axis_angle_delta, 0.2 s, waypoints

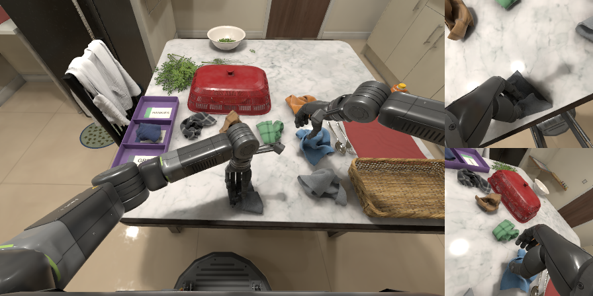R 513 -273 160, 0 0 -100, 94 34 0, 40, tips 15 20 124, 21 74 125, 4 74 125, -12 75 122, -28 77 109. L 339 -70 42, -66 -3 -75, -75 -3 67, 0, tips 15 -41 123, 22 -57 126, 5 -56 125, -13 -49 122, -27 -52 109. Base. Head 0 52. Camera 78 -2 644, 60 0 -80, 0 -100 0

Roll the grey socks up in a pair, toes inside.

right position: 0.0 0.0 0.0; rotation: -0.90 -0.42 -0.13 0.1; gripper: 4.0; thumb: 0.0 0.0 0.0; index: 0.0 0.0 0.0; middle: 0.0 0.0 0.0; ring: 0.0 0.0 0.0; little: 0.0 -0.1 0.0
left position: 0.5 0.2 -0.3; rotation: 0.22 -0.57 0.79 2.5; gripper: 0.0; thumb: 0.4 -2.7 -1.4; index: -0.2 2.0 -0.9; middle: 0.0 0.9 -0.4; ring: 0.0 0.0 0.0; little: 0.0 -0.1 0.0
base: 0.0 0.0 0.0
head: -0.1 -0.1
